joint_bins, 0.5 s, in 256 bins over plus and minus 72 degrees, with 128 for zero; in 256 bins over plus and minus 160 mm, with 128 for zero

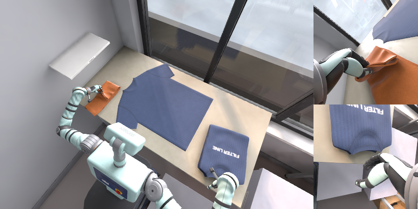R joints -57 80 94 115 158 -141 104, 272 -502 131, -50 34 -80, 55 -59 -59, 43, tips 13 12 104, 18 67 105, 3 67 105. L joints -3 68 47 108 104 -74 12, 491 517 61, 27 -4 -96, -95 16 -28, 1, tips 14 -31 105, 18 -44 106, 4 -43 104. Torso joints 90. Base. Camera 140 -255 1151, 38 25 -89, 50 -87 -3

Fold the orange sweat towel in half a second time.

128 128 128 128 128 128 128 133 128 128 128 128 128 128 128 128 128 118 113 144 138 135 122 121 0 128 128 128 128 128 128 128 128 128 127 128 128 128
